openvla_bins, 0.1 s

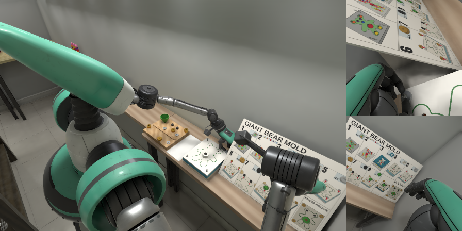R 263 191 466, 3 80 60, 83 -35 43, 96, tips 15 -12 123, 21 106 124, 4 106 125, -13 107 122, -28 104 102. L 284 190 1005, 6 79 61, -85 -28 45, 7, tips 18 -31 107, 18 -61 109, 6 -43 69, -10 -41 61, -21 -40 55. Base. Camera 810, -3 -80 -60

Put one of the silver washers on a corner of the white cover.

128 128 128 128 128 128 255 128 128 128 128 128 128 128 128 128 128 128 128 128 128 128 128 128 128 128 128 128 15 128 129 128 128 127 128 128 128 128 128 128 128 128 128 128 128 128 128
